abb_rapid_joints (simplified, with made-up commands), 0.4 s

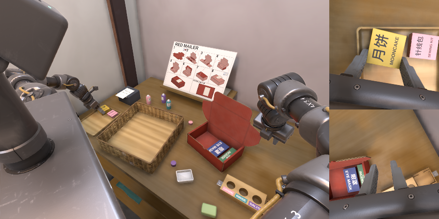R joints 103 9 -108 72 -67 -5 -28, 699 -101 231, 43 2 -90, 4 -100 0, 26. L joints 105 106 -133 82 -38 5 -102, 277 760 31, 39 7 -92, 17 -98 0, 62. Torso joints 794. Base. Camera 132 -267 751, 42 66 -62, 82 -57 -5
T_ROB_R: MoveAbsJ [103.0,9.2,-107.9,72.4,-66.8,-5.3,-28.4], v10, fine, tool0;
T_ROB_R: g_MoveTo 26.1;
T_ROB_L: MoveAbsJ [104.7,106.5,-133.1,82.5,-37.9,4.5,-101.7], v10, fine, tool0;
T_ROB_L: g_MoveTo 61.7;
Set_torso [794.4];
Set_base [0.0,0.0,0.0];

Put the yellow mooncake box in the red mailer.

T_ROB_R: MoveAbsJ [103.0,9.4,-107.8,72.6,-66.8,-5.4,-28.3], v10, fine, tool0;
T_ROB_L: MoveAbsJ [102.6,107.7,-127.2,84.0,-41.7,3.8,-102.1], v60, fine, tool0;
T_ROB_L: g_MoveTo 58.7;
